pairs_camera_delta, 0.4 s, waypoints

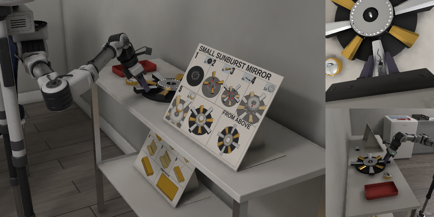R -71 -87 1875, 43 73 53, 41 36 -84, 31. Base. Camera 698, 0 -92 -39

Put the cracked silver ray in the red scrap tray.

position x=-10 y=+2 z=-4 rotation rx=+0.0 ry=+0.0 rz=+0.0 grip=-31 | base forward=+0 left=+0 turn_left=+0.0
